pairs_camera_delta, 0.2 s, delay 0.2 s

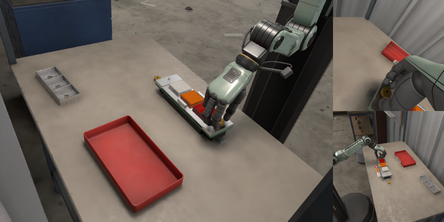R 160 25 802, -10 75 65, -79 34 -52, 35, tips 20 29 149, 31 83 150, 8 83 150, -13 48 80. Base. Camera 597, 10 -75 -65

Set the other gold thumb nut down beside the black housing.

position x=+1 y=+0 z=+0 rotation rx=-1.7 ry=+14.5 rz=+12.6 grip=+1 thumb thumb_x=+0 thumb_y=+0 thumb_z=+0 index index_x=+0 index_y=+1 index_z=+0 middle middle_x=+0 middle_y=+0 middle_z=+0 ring ring_x=+0 ring_y=+0 ring_z=+0 | base forward=+0 left=+0 turn_left=+0.0
